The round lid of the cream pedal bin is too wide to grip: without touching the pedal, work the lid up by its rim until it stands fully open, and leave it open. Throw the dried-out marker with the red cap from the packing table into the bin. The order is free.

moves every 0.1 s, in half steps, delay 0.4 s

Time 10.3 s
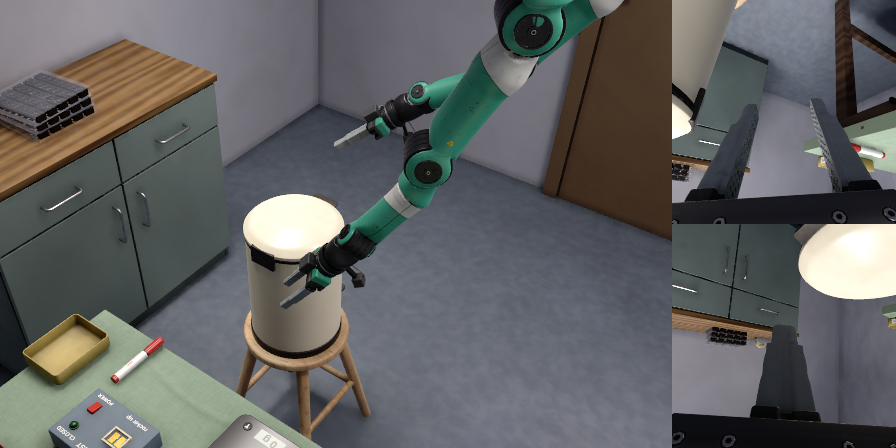C539 R506750631419559504494499400000e604680612 L479786537440578517494517402050e548686524

R500558500e500556500 L497562501e502558501
R500556500e501558498 L497562501e502558501
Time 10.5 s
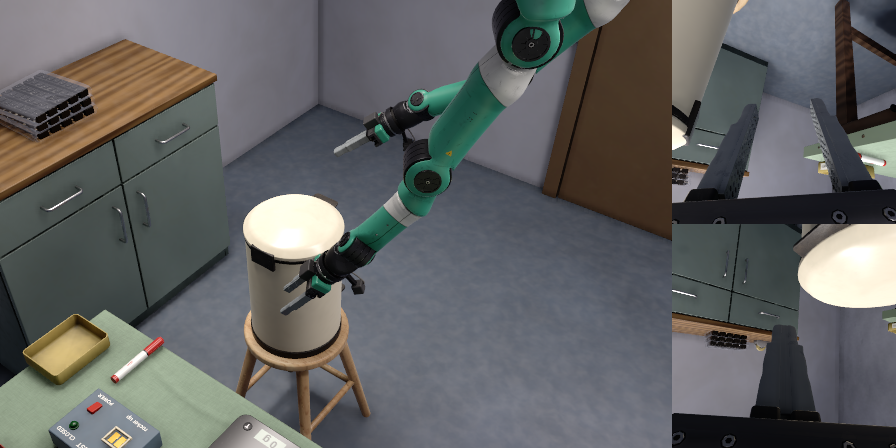C539 R506755631419559505494499400000e603684612 L479791537440578517494517402050e548692524

R500556500e503558499 L498560499e504558500
R500558500e500556500 L498562499e504558500
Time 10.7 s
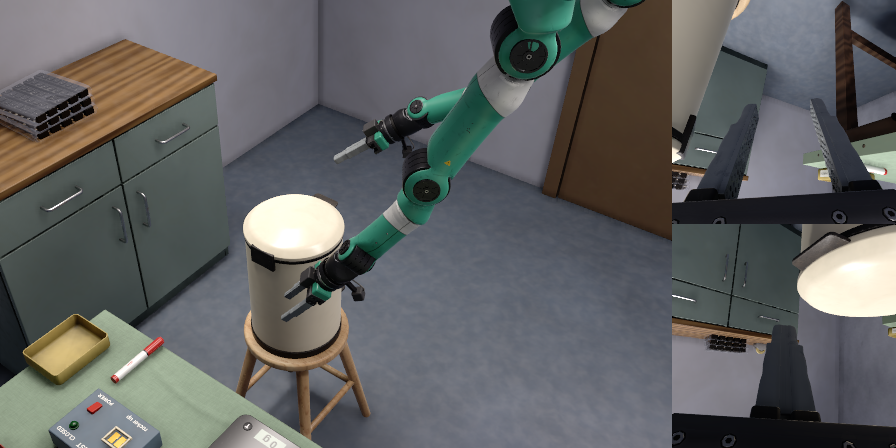C539 R506760631419559505494499400000e603689612 L479796537440578517494517402050e548696524

R500560500e497556501 L498562499e503558499
R500560500e497556501 L500562500e502558501
